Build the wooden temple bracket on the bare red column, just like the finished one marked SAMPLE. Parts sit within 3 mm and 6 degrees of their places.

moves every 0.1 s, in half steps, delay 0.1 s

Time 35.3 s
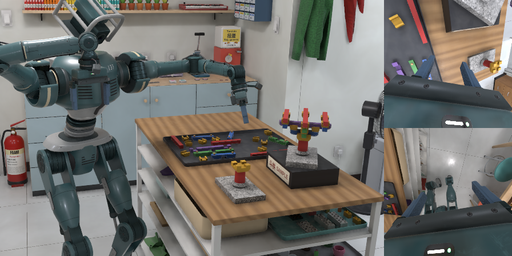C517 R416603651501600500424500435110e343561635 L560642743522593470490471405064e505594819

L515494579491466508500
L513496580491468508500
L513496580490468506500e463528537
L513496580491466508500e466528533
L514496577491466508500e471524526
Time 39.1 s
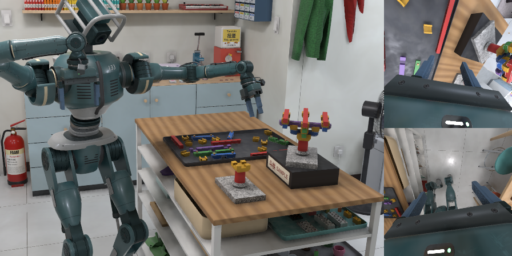C517 R407603650500600500417500445110e333561643 L574640765525590464539457419064e500606827

R500514500e500514500 L500514500e500514500
R500528500e500530500 L500528500e500530500
R500540500e500540500 L500540500e500540500
R500550500e499544498 L500550500e498542501
R500550500e499544498 L500550500e498540501
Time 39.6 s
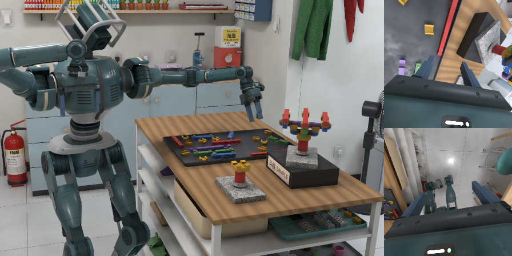C517 R407610650501600500417500445110e333566643 L574647765525590464539457419064e500611827

R500542500e500540500 L500542500e500540500
R500536500e500540500 L500538500e500540500
R500540500e500540500 L500540500e500540500
R500540500e500540500 L500540500e500540500
R500538500e500540500 L500538500e500540500
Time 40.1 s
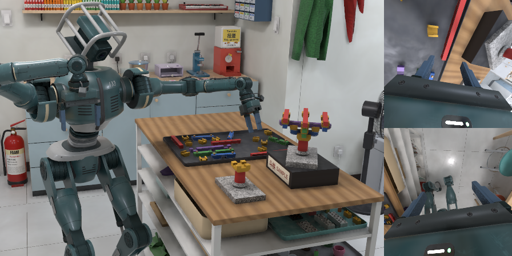C517 R407623650500600500417500445110e333578642 L574659765525590464539457419064e500622827

R500538500e500540500 L500538500e500540500
R500540500e500540500 L500540500e500540500
R500534500e501538502 L500534500e502540499
R500522500e500528503 L500522500e502534499
Re501512502
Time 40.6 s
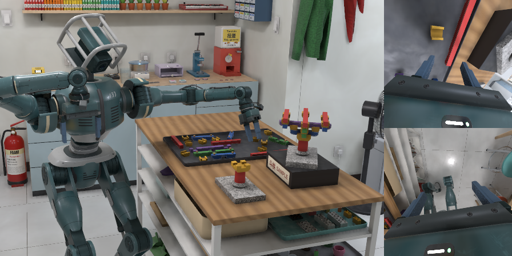C517 R407633650500600500417500445110e333589642 L574669765525590464539457419064e500634827

hold
hold
hold
hold
L502502506498496501469
L506502511497492502500
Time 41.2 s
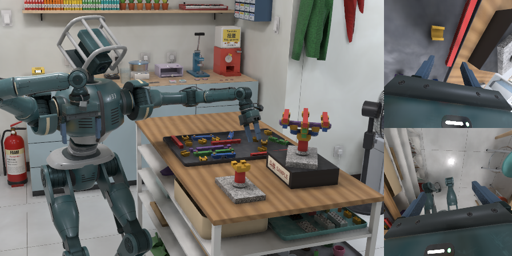C517 R407633650500600500417500445110e333591643 L574670766525590464540457419064e500636827

L508500514495488504500
L510500517494482505500
L512500523492476506500
L516500528490472507500
L518500531490470510500
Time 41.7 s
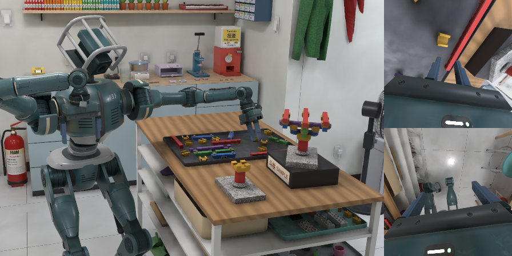C517 R407633650500600500417500445110e333591643 L577670771527589463555454430033e499636828

L517502532488468511500
L515502531487468510500
L518500531487468510500
L518500531487468510500e498506501
L517500530487470510500e496512501
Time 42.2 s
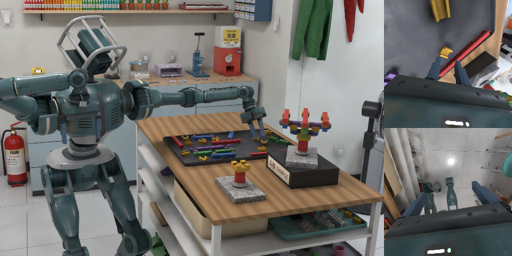C517 R407633650501600500417500445110e333591643 L581670780530587461577454456033e498637829

L515500531487470510500
L517500532488470511500
L518500531487470510500
L518500531487468510500
L518500531487468510500
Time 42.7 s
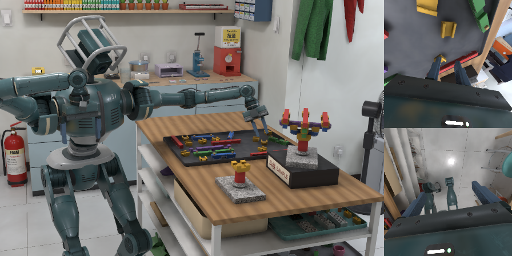C517 R407633650501600500417500445110e333591643 L586670788533585460590459487033e497638829

L517500530486470511500
L517500530486470511500
L518500531486470511500
L518502531486472511500
L515502531486472511500
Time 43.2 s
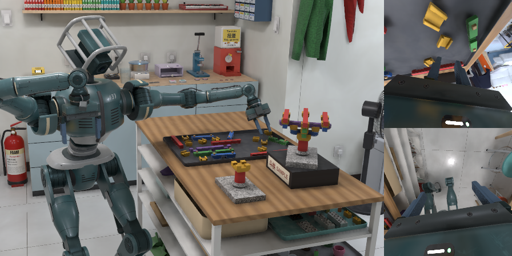C517 R407633650501600500417500445110e333591643 L591670797536583458593469519033e498638829

L515502531486470511500
L518500531486470511500
L518502531486470511500
L517504532484470512500
L515506531483472510500
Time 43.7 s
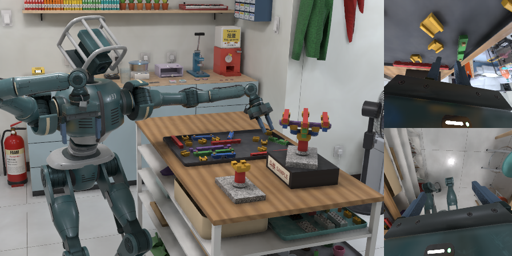C517 R407633650500600500417500445110e333591643 L596670806540581457586484549033e500637828

L517508530484472509500
L516512528487476510500
L514512522489480508500
L509516516494488505500
L506520511498496501500
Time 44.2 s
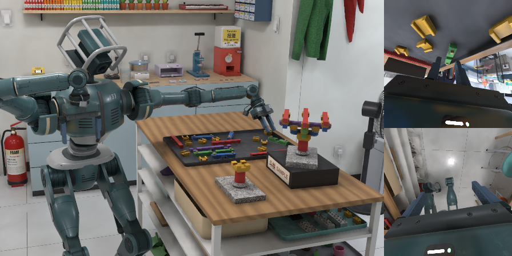C517 R407633650500600500417500445110e333591643 L600673813542579456573499568033e503635825

L502514503
L500504500
hold
hold
hold
L501508502
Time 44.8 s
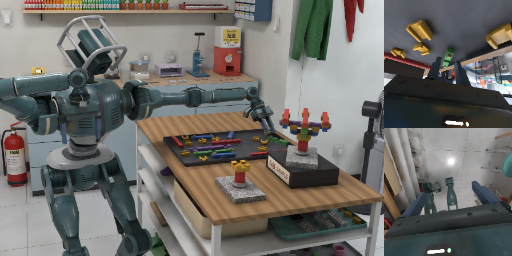C517 R407633650500600500417500445110e333591643 L600676814543579456573499568033e503635824

L503516500500498503500
L503526500
L500532500
L500528503e502514496
L501518502
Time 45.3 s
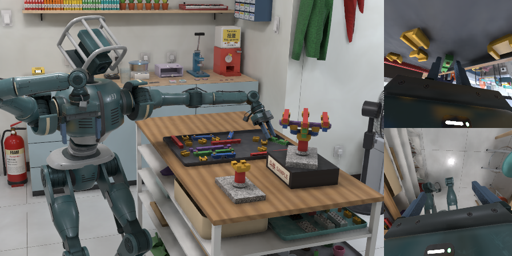C517 R407633650500600500417500445110e333591643 L601682814542579456572500569033e504636823

L500508500
hold
hold
L500500500500500500481
hold
hold
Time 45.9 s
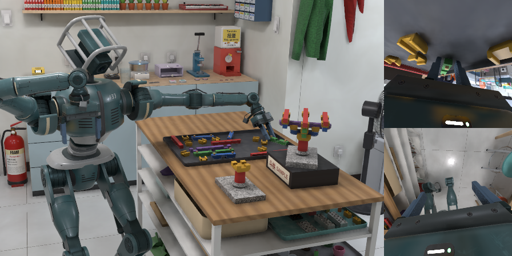C517 R407633650500600500417500445110e333591643 L601683814542579456572500569032e504637822

hold
hold
hold
L500500500500500500496
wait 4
R500496500 L500496500
R500486500e500486500 L500486500e500486500
R500472500e500470500 L500472500e500470500
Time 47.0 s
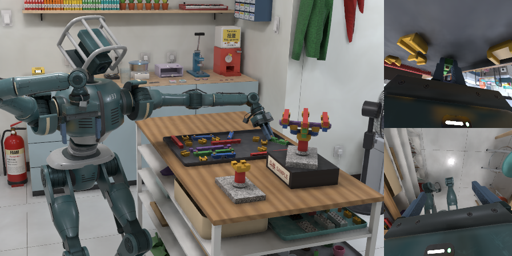C517 R407633650500600500417500445110e333591643 L601683814542579456572500569017e504637822

R500460500e500460500 L499458498e500460500
R500450500e501456502 L500450500e498456501
R500450500e501456502 L500450500e498456501
R500454500e500458500 L500456500e500458500
R500460500e500458500 L500460500e500460500
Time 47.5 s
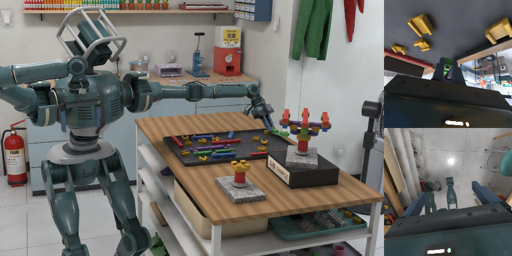C517 R407621650501600500417500445110e333580643 L601671814542579456572500569017e504627823

R500460500e500460500 L500458500e500460500
R500462500e500460500 L500460500e500460500
R500460500e500460500 L500460500e500460500
R500460500e500460500 L500460500e500460500
R500462500e500460500 L500462500e500460500
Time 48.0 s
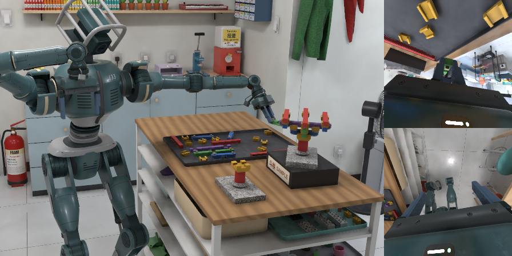C517 R407610650500600500417500445110e333569643 L601660814542579456572500569017e504615823

R500470500e499464498 L500470500e500462500
R499482498e499474498 L500484500e500474500
hold
hold
hold
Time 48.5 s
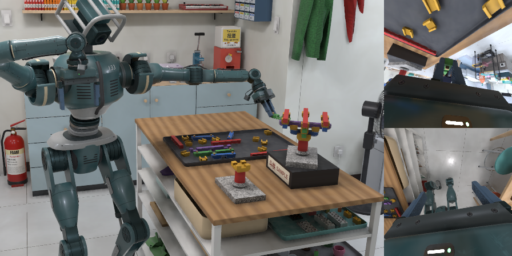C517 R407603649500600500417500445110e333561643 L601654814542579456572500569017e504607823

hold
hold
L500498500 B502498495
B508493481
B515487465
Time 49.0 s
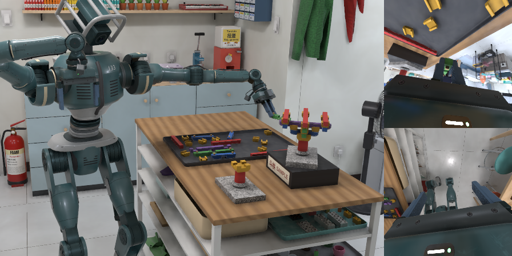C517 R406603649500600500416500446110e332561643 L601654811541579455573500568017e504607822

B518484458
B516485463
R500500503 B509491478
hold
hold
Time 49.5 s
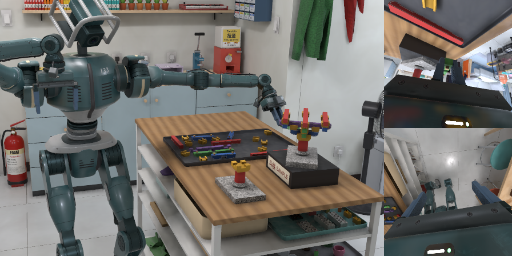C517 R391603637501600500410501456110e317561641 L605653775536580451581500559017e510607797

hold
hold
hold
hold
hold
L496500499501504499500
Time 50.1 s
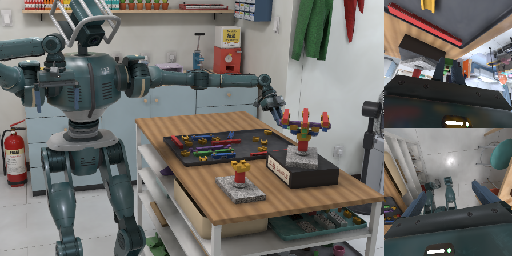C517 R392603638500600500410500456110e317561641 L605654777536579451581500559017e510607797

L492500494504508496500
L486500491506514492500
L482498490507520487500
L480498488510524485500
L480498486512528483500
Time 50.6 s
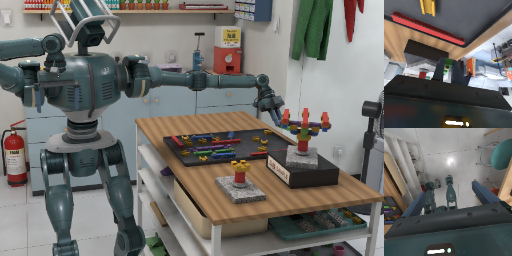C517 R392603638500600500410500456110e317561641 L602653775536579451586492550017e507610801

L480500486512530483500
L478500485512530483500
L479498487512530483500
L480498486512530483500
L479498484512530483500
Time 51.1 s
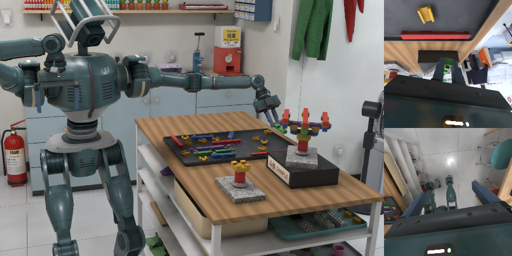C517 R392603638500600500410500456110e317561641 L596653771535579450594473523017e503612806

L479498484513530482500
L480500486513530482500
L482498484512530483500
L480498486512530483500
L480498486512530483500
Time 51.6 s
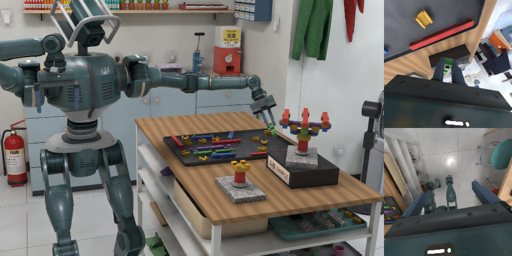C517 R392603638500600500410500456110e317561641 L591653767534579450590456491017e499614809

L482498484510530482500
L482500484510530482500e491510506
L482500484512530483500e490512504
L482498484512530483500
L482498484510530482500
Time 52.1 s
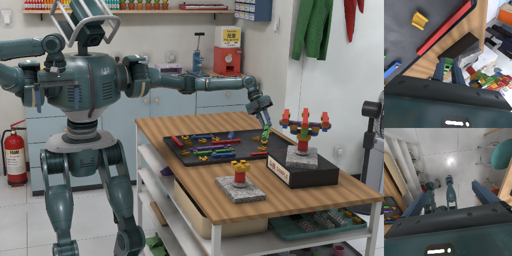C517 R392603638500600500410500456110e317561641 L586652762533579449574445461017e496616811

L483498486512530480500
L483500486513530482500
L483498483512528483500
L483498483510528482500
L483498483510530482500
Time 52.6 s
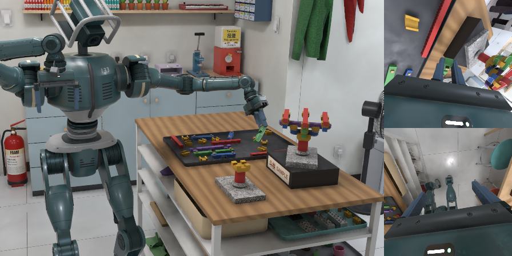C517 R392603638500600500410500456110e317561641 L581652758532580449549440437017e494617813

L483500483510530482500
L483500483512530483500
L485498484512530483500e496504501
L485498484510530482500e496506501
L483498483510530482500e496506501
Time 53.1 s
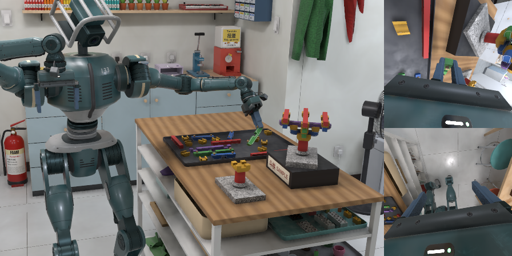C517 R392603638500600500410500456110e317561641 L576651753531580448517442421017e492617814

L483498483510530482500
L486498483510530482500
L486500483510530482500
L486498483510530482500
L485498481510530482500
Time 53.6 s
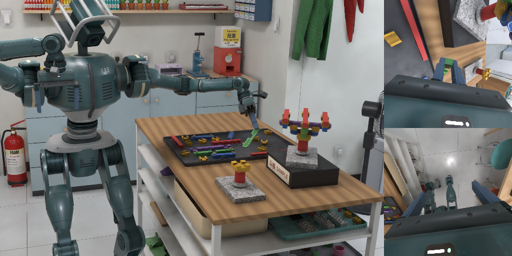C517 R392603638500600500410500456110e317561641 L572651748530580447483450415017e491618814

L486498483510530482500
L486498483512530480500
L488498481510528482500e499506499
L486498480509530480500
L486500480509530480500
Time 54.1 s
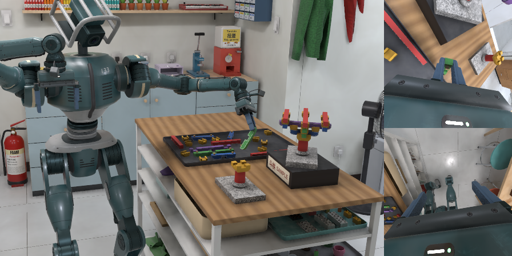C517 R392603638500600500410500456110e317561641 L568651743529580447451465420017e491618814

L486500483510530482500
L488498481510530482500
L486498480510530482500
L488498481510528482500
L488498481509528480500
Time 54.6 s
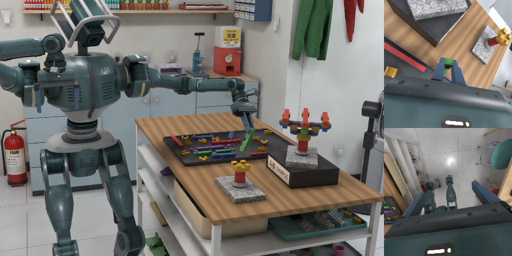C517 R392603638500600500410500456110e317561641 L564650738528580446425483436017e492617814

L488498481509530480500e503502497
L488498481510530482500e504502496
L489498480510530482500e506496497
L489500480509530480500e506496497
L489500480509530480500e504500496
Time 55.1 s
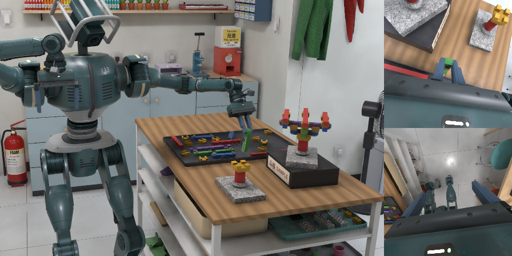C517 R392603638500600500410500456110e317561641 L561650733527580446408504460017e493616814

L489498480509530480500
L489498480509530480500
L489498480510530482500
L489498480510530482500
L489498480509530480500
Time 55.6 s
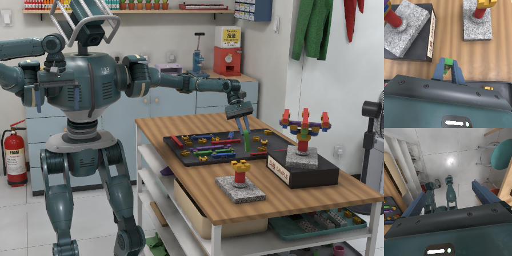C517 R392603638500600500410500456110e317561641 L558650727526580445404524489017e495615813

L490498481509528480500
L492498480509528480500e509502492
L490500479509530480500
L490498479509530480500
L490498479509530480500
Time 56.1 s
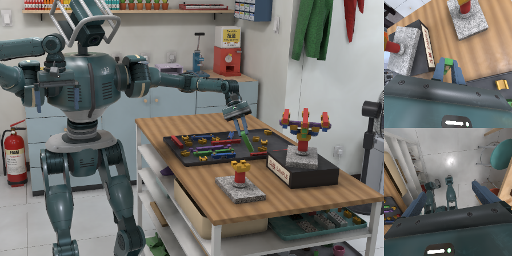C517 R392603638500600500410500456110e317561641 L555649721525580445411542519017e497614811

L492498480509530480500
L492498480509530480500
L490498479509530480500
L490500479509530480500
L492500477507528482500e512498489
